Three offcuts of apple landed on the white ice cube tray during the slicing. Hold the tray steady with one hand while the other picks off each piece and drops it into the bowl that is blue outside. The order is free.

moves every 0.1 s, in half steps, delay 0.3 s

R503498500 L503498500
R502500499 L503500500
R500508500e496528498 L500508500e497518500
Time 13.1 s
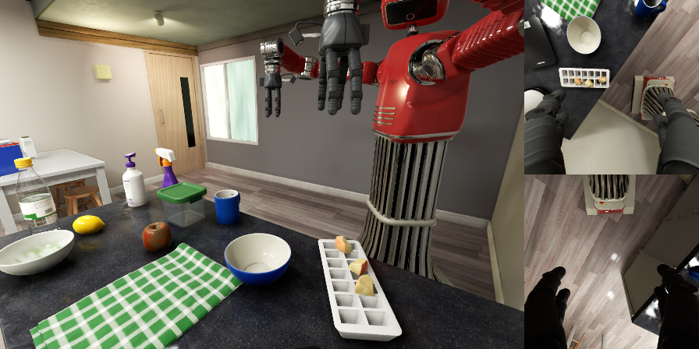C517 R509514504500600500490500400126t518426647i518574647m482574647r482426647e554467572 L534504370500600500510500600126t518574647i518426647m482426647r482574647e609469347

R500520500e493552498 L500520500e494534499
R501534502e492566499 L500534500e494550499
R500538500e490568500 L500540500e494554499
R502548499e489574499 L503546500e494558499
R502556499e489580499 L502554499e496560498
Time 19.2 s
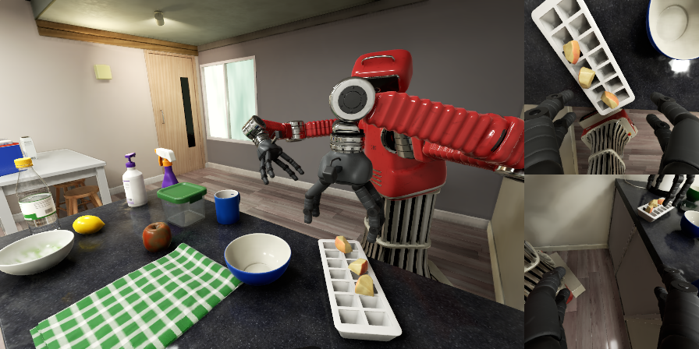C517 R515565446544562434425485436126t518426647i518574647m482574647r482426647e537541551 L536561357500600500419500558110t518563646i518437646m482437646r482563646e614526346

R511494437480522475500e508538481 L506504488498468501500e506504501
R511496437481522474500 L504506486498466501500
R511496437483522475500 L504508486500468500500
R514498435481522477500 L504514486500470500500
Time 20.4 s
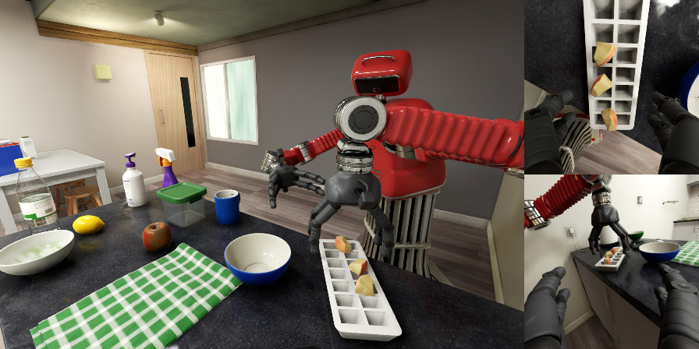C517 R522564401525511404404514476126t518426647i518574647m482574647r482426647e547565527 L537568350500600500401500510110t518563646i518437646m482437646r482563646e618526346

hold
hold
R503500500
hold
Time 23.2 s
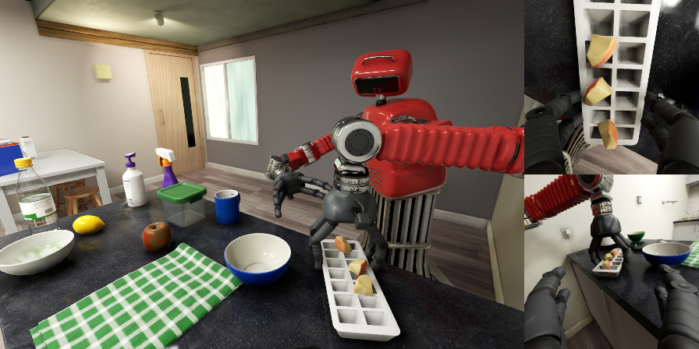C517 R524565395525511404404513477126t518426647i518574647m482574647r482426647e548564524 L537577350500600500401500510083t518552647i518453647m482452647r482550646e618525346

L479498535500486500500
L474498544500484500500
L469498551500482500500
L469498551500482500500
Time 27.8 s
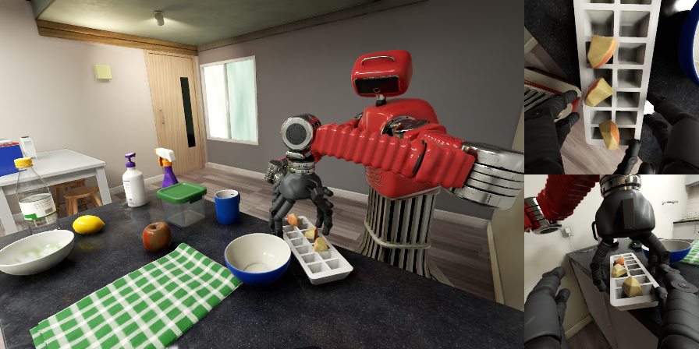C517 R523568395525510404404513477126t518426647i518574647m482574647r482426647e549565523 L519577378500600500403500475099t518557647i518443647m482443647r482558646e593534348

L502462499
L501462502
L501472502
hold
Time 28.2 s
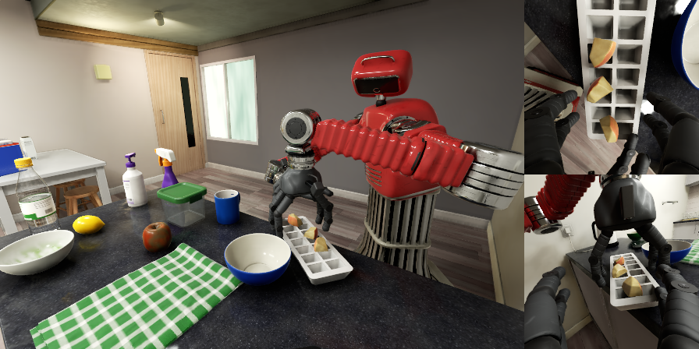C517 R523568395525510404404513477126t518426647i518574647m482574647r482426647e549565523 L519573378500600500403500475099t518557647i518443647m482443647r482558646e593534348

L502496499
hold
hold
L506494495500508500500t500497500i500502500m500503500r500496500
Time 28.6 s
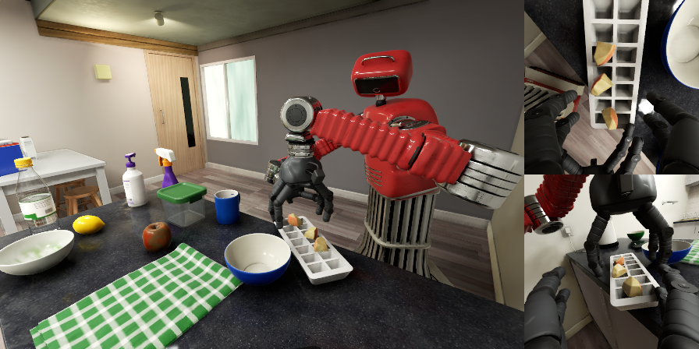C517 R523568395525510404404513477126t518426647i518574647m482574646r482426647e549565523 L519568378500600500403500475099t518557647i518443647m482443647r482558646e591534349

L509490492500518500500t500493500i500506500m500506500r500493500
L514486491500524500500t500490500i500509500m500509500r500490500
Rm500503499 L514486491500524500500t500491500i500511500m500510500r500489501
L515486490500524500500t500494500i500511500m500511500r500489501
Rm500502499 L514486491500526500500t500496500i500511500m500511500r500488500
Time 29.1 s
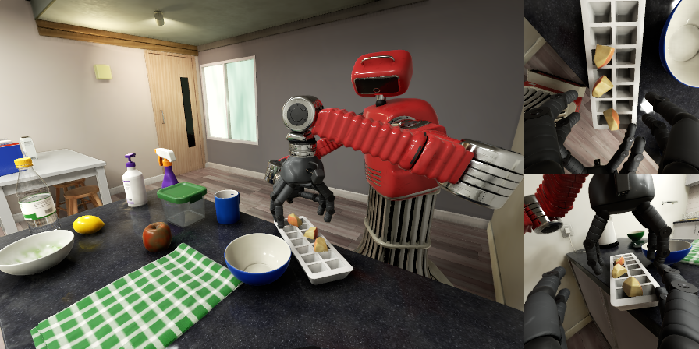C517 R523568395525510404404513477126t518426647i518574647m482575646r482426647e549565523 L520567377500600500401500483090t518552647i518446647m482446647r482553646e593533348

L514486491501526502500t500495500i500510500m500510500
L512486490500524500500t500494500i500505500m500505500r500496500
L512486490500524500500t500493500i500504500m500504500r500497500
L512488493500520500500
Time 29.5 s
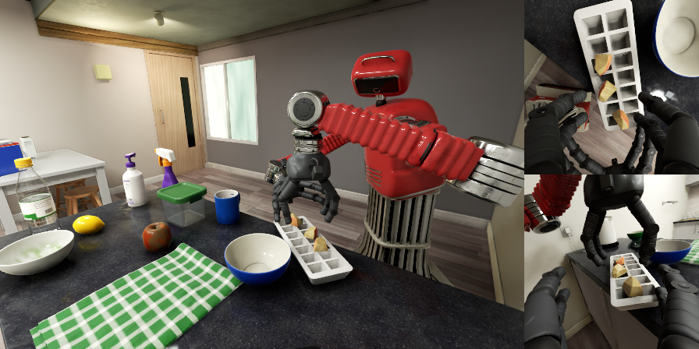C517 R523569395525510404404513477126t518426647i518574647m482575646r482426647e549565523 L523564375500600500400500502069t518544647i518459647m482459647r482539647e596532348

Rm500502499 L509492495498512501500t500499499i500503499m500503499r500497499
Lt500495499i500508499m500509499r500492499
L500498500500500500500t500498500i500500499m500501500r500501500
Li500498500m500498500r500502500
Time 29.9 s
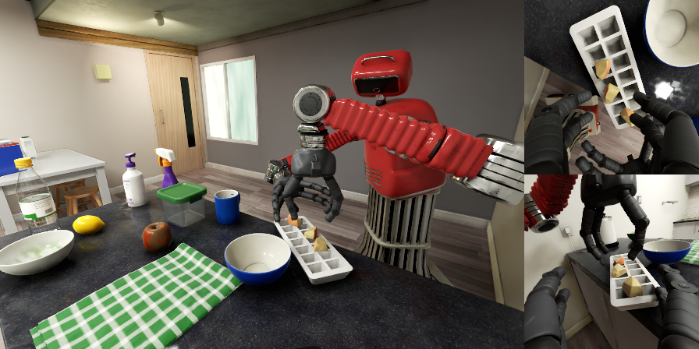C517 R523569395525510404404513477126t518426647i518574647m482574646r482426647e549565523 L525562373500600500402500517057t518537647i518464647m482464647r482535647e598531347

L502500499t500499500i500501500m500501500r500499500
Rm500501499 L500512497t500495500i500504501m500505500r500495500
L500526497m500505500
L499538498t500495500i500505500m500505500r500495500
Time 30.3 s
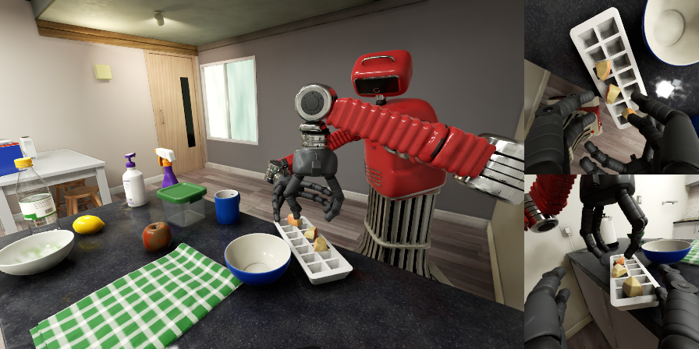C517 R523569395525510404404513477126t518426647i518574647m482574646r482426647e549565523 L525562373500600500402500518052t518535647i518467646m482467646r482534646e598531347

L499542498502500499500t500495500i500505500m500505500r500495500
L500536497t500495500i500505500r500495500
Rm500501500 L502524499t500495500i500505500m500504500r500496500
R501502502 L501510502t500495500i500505500m500504500r500496500
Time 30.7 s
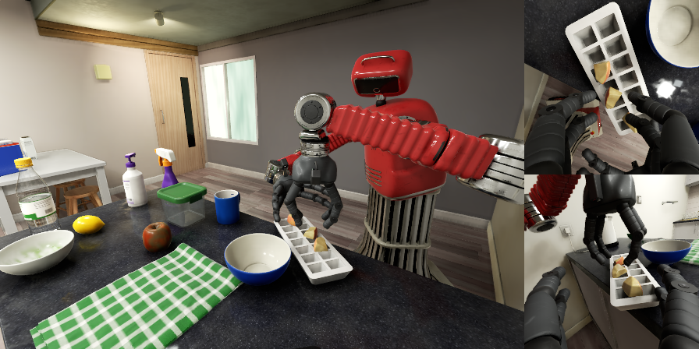C517 R523569395525510404404513477126t518426647i518574647m482574646r482426647e549565523 L525568373500600500402500518042t518529647i518471647m482472646r482528646e600531347

Lt500495500i500505500m500504500r500496500
R501500502 Lt500495500i500505500m500504500r500496500
Rm500501500 Lt500495500i500505500m500504500r500496500
Lt500495500i500505500m500504500r500496500
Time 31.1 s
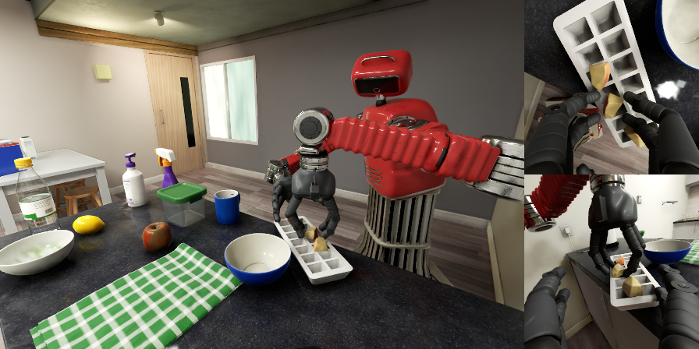C517 R523569395525510404404513477126t518426647i518574647m482574646r482426647e549565523 L525573373501600500402501518031t518523647i518477647m482477646r482524646e600531347

Lt500495500i500505500m500504500r500496500
R500502500m500501500 Lt500495500i500505500m500504500r500496500
Lt500495500i500505500m500504500r500496500
R502500499 Lt500495500i500505500m500504500r500496500
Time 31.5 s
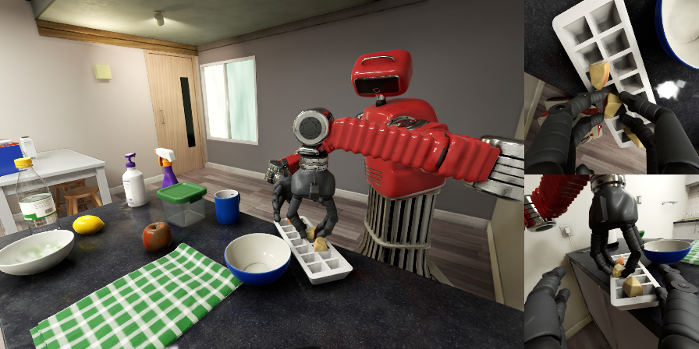C517 R523569395525510404404513477126t518426647i518574647m482574646r482426647e549565523 L525573373501600500402500518017t518516647i518483647m482482646r482518646e600531347

L502498499t500495500i500506500m500505500r500496500
Lt500494499i500500499m500499500r500496500
Lt500494499i500500499m500499500r500501500
Lt500496498i500507497m500505498r500496498
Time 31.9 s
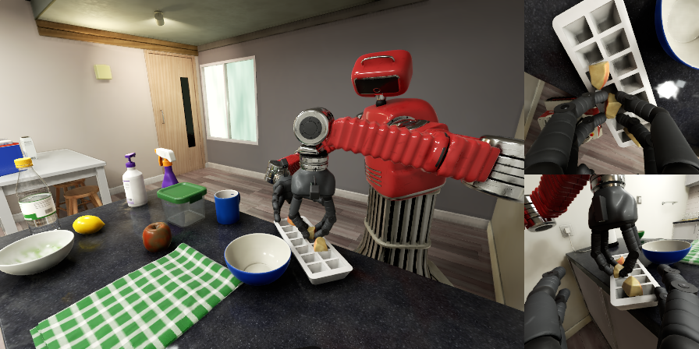C517 R523569395525510404404513477126t518426647i518574647m482574647r482426647e549565523 L525573373501600500402500518008t518512647i518487647m482485647r482514646e600531347

Lt500494497i500513496m500512496r500492497
Li500514496m500512496r500491497
Li500511496
hold
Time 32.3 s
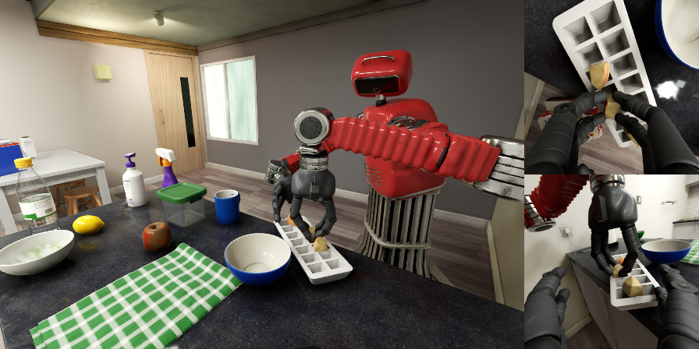C517 R523569395525510404404513477126t518426647i518574647m482574647r482426647e549565523 L525573373500600500402500518005t519508647i518487647m482485647r482512646e600531347

hold
L499480498
L495462494
Rm500500499 L477446478500502500500
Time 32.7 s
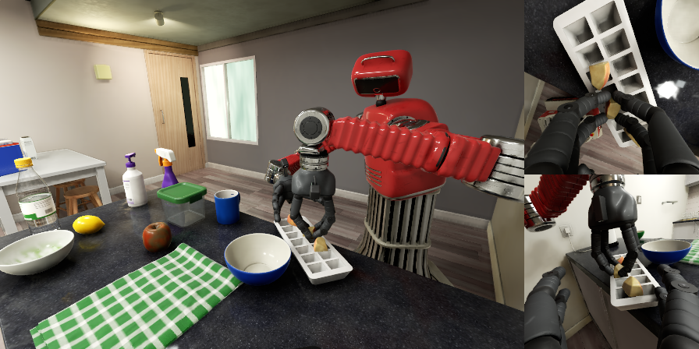C517 R523569395525510404404513477126t518426647i518574647m482574647r482426647e549565523 L525573373500600500402500518000t519507646i518491646m482487646r482512646e601531347

L456444459500504500500
L436458444498506501500e436510513
L426480434498508501500t499494497i500510496m500510496r500489496e433506519
L422494429498508501500t499493496i500511495m500512495r500488495
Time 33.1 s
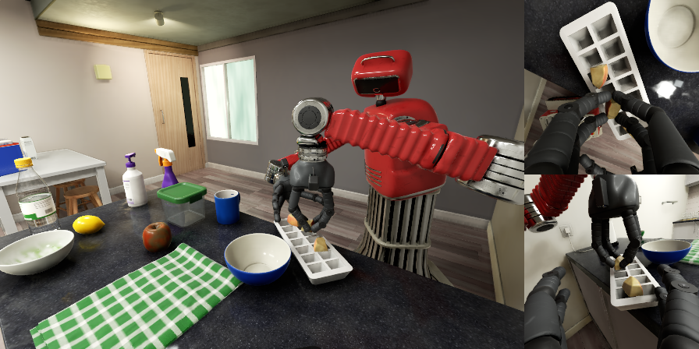C517 R523569395525510404404513477126t518426647i518574647m482574646r482426647e549565523 L521565369500600501402500519000t519507646i518492646m482488646r482513647e594532348

L421508428497508500500t499492496i500512494m500513494r500487494
Rm500500501 L431532437497506500500
L444552447498506501500m500513495
L468556467
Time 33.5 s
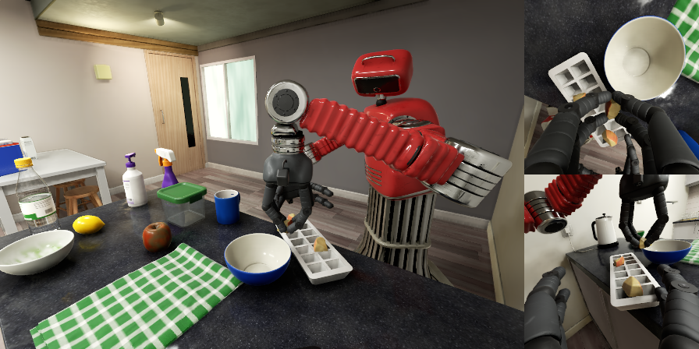C517 R523569395525510404404513477126t518426647i518574647m482574646r482426647e549565523 L505562356500600501403500524000t519507646i518492646m482488646r482513647e579534353

L487546484
L499524496
Lt499495498i500508497m500508497r500491497
L500498500498500501500
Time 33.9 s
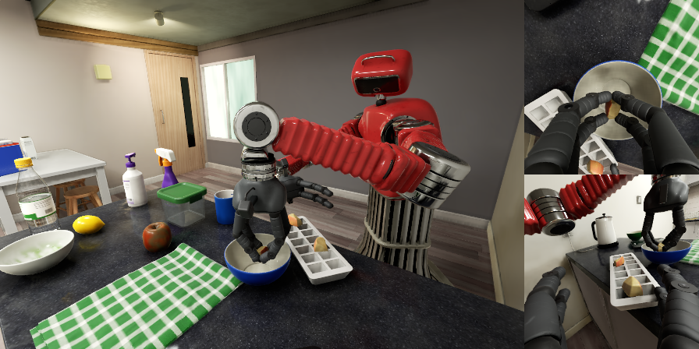C517 R523569395525510404404513477126t518426647i518574647m482574647r482426647e549565523 L495572347501600501404500527000t519507646i518493646m482488646r482513646e573537355

hold
Li500507497r500491496
Rm500501499 L503496500t500502500i500500499m500501499r500497498
L503492500t500515501i500485501m500489501r500510500
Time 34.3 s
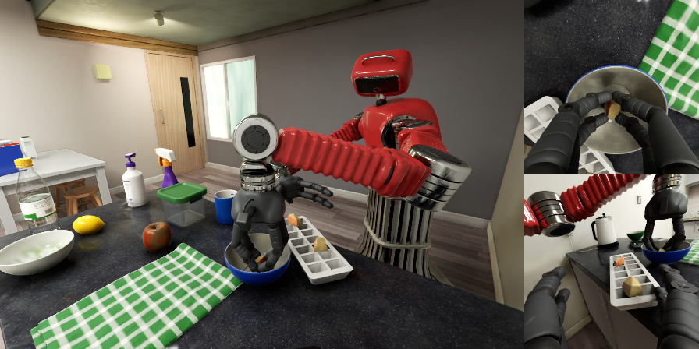C517 R523569395525510404404513477126t518426647i518574647m482574647r482426647e549565523 L495574347500600500404500527000t519507646i518493646m482488646r482513647e574537355

L503478500t500523501i500476501m500480501r500519500
L507462502t499522500i500478500m500481500r500519500
L527446511500504500500i500486500m500488500r500512500
L553440521500508500500t500504500
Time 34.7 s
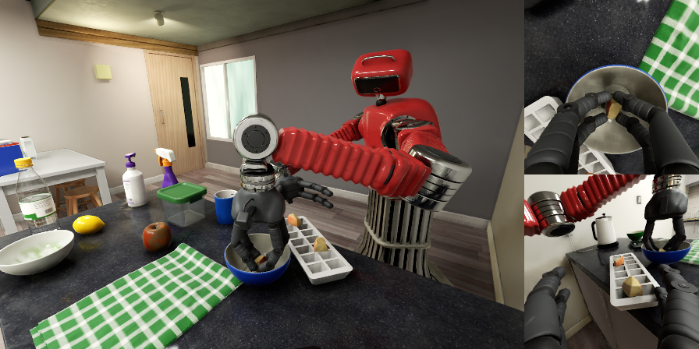C517 R523569395525510404404513477126t518426647i518574647m482574646r482426647e549565523 L495573347500600500404500527015t519516647i518485646m482483646r482517646e574537355

L578456532500508500500
Rm500501500 L591478539500508500500
L599494543502510499500
R501502502 L595498541502510499500
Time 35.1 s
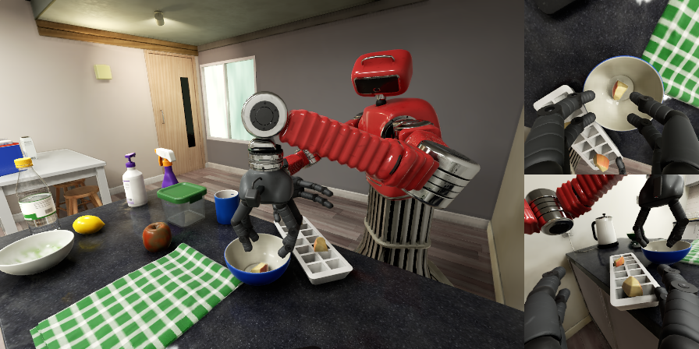C517 R523569395525510404404513477126t518426647i518574647m482574646r482426647e549565523 L501564349500600499405500530049t518533647i518468647m482468647r482532647e577535353

L575502532502508499500
R500500500 L552504522
R500500500 L527502511
L511500504
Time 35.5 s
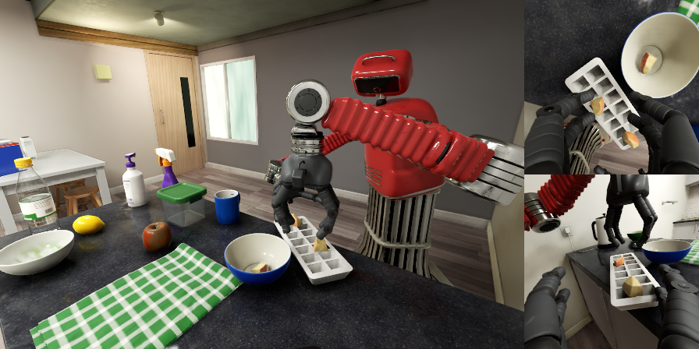C517 R523569395525510404404513477126t518426647i518574647m482574647r482426647e549565523 L522561358499600499407500537050t519533647i518467647m482467647r482533647e600530347

hold
hold
L500512497t500497500i500502500m500502500r500498500
L500526497502502499500t500494500i500505500m500505500r500495500
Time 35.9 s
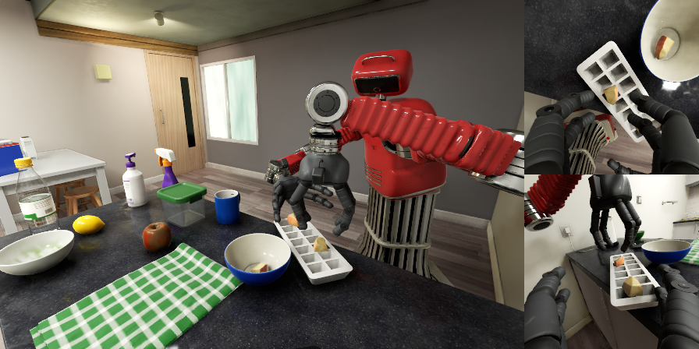C517 R523569395525510404404513477126t518426647i518574647m482574647r482426647e549565523 L527562361500600499407500538050t519533647i518467647m482467647r482533647e604529346

L502538499t500494500i500505500m500505500
L502540499t500494500i500505500m500505500r500495500
L502534499t500494500i500505500m500505500r500495500
L502522499t500494500i500506500m500505500r500495500e506506498
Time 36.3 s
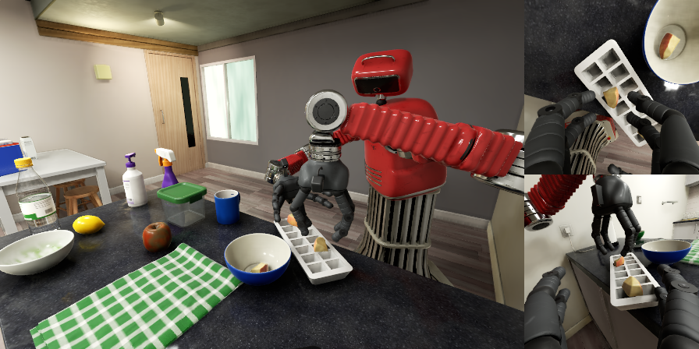C517 R523569395525510404404513477126t518426647i518574647m482574647r482426647e549565523 L527567360500600500408500539041t519528647i518471647m482471647r482529647e605529346

L500510500t500494500i500505500m500505500r500495500
Lt500494500i500506500m500505500r500495500
Lt500494500i500506500m500505500r500495500
Lt500494500i500506500m500505500r500495500
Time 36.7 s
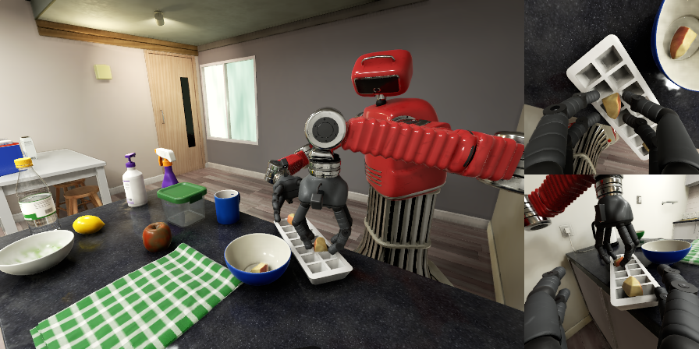C517 R523569395525510404404513477126t518426647i518574647m482574647r482426647e549565523 L527573360500600500408500539027t519520647i518477647m482477647r482524647e606529346

Lt500494500i500506500m500505500r500495500
Lt500494500i500506500m500505500r500495500
Lt500494500i500506500m500505500r500495500
Lt500494500i500506500m500506500r500495500
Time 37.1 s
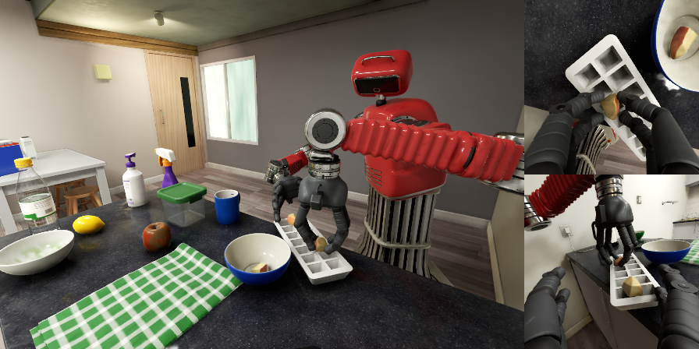C517 R523569395525510404404513477126t518426647i518574647m482574647r482426647e549565523 L527573360500600500408500539013t519513647i518484647m482482647r482518647e606529346

Lt500497500i500506500m500506500r500495500
Lt500497499i500504499m500503499r500498499
Lt500494497i500508496m500507497r500493497
Lt500490495i500513493m500512494r500488494
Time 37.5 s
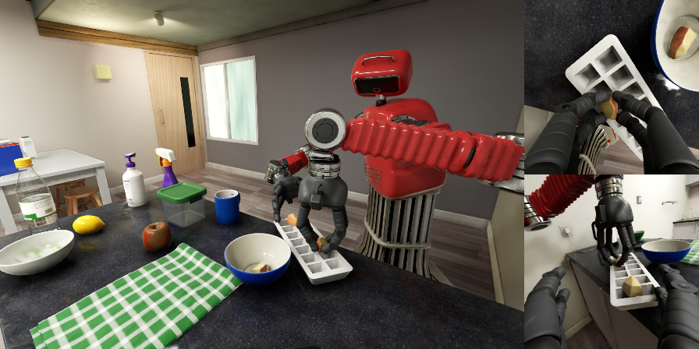C517 R523569395525510404404513477126t518426647i518574647m482574647r482426647e549565523 L527573360500600500408500539003t519508648i518488648m482487648r482514647e606529346

Lt500489495i500514493m500514494r500486494
Lt500490495
hold
hold
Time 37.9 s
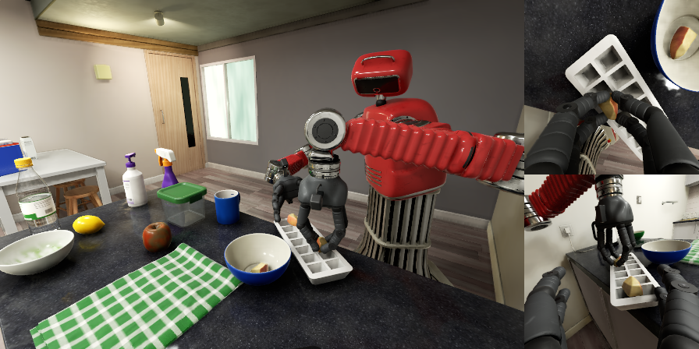C517 R523569395525510404404513477126t518426647i518574647m482574647r482426647e549565523 L527573360500600500408500539000t519506647i518490647m482488647r482513646e606529346

L500482500
L496466498
L484452493500510500500
L470450488500522500500
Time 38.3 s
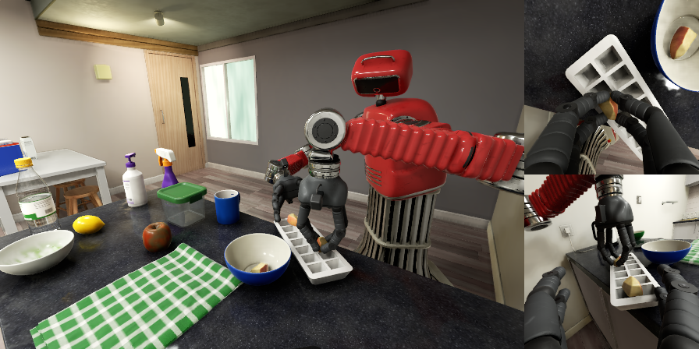C517 R523569395525510404404513477126t518426647i518574647m482574647r482426647e549565523 L527572360500600500408500539000t519506646i518489647m482488647r482512646e606529346

L456458484500530500500
L447470479500534500500
Rm500501499 L443484477500536500500
L443492477500534500500
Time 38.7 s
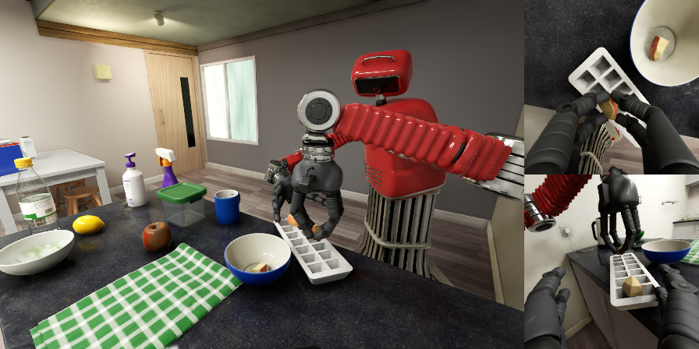C517 R523569395525510404404513477126t518426647i518574647m482574647r482426647e549565523 L521563358500600500414500550000t519505646i518489647m482488647r482512646e597531347

L440496477498534501500t499492496m500514494
L440500477498536501500
L443504477498536501500
L445510477498534501500
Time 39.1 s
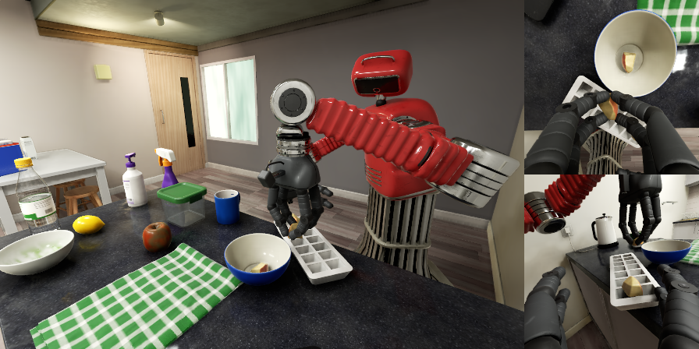C517 R523569395525510404404513477126t518426647i518574647m482574646r482426647e549565523 L510561354501600501427500568000t519505646i518489647m482488647r482512646e587533350

L447522479500534503500
L455534483500532503500
Rm500501500 L473538489498520501500
L488534494
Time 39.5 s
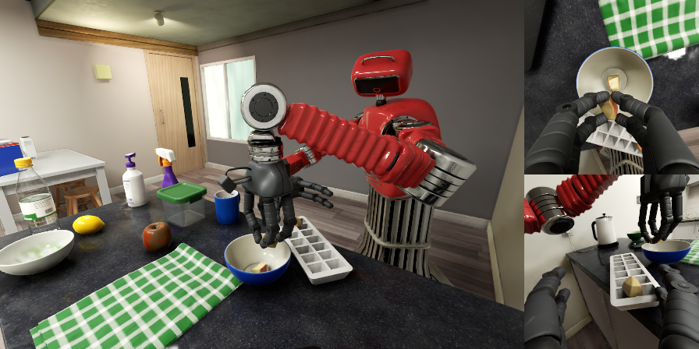C517 R523569395525510404404513477126t518426647i518574647m482574646r482426647e549565523 L496564348500600501449500586000t519506646i518489647m482488647r482512646e572535356

L496522498
hold
hold
hold
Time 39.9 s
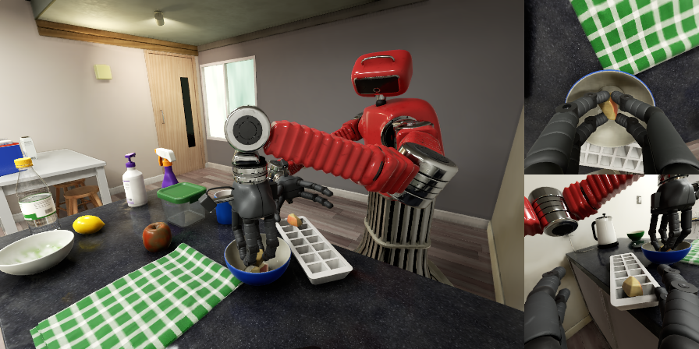C517 R523569395525510404404513477126t518426647i518574647m482574646r482426647e549565523 L492571347500600500457500590000t519506646i518489647m482488647r482512646e570537357

Rm500501500 L503494500t500496498i500507497m500507497r500494498
L503490500t500501500i500501500m500501500r500499500
L503476500i500499500m500499500r500501500
L508462504500502500500
L525454515500512500500t500500499i500499500m500499500r500501500
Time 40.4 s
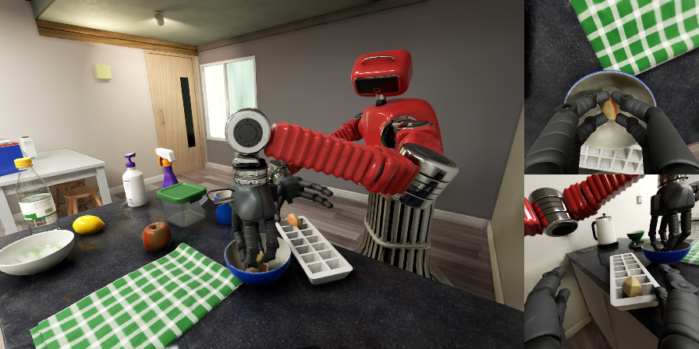C517 R523569395525510404404513477126t518426647i518574647m482574647r482426647e549565523 L492571347500600500457500590001t519506647i518489647m482488647r482513646e570537357

L543454527500524500500t500501500i500499500m500499500
L555468535500534500500t500506500i500495500m500495500r500505500
L558484540502538499500t500511500i500491499m500491499r500508500
L558494546502540499500t500513500i500489499m500489499r500511500
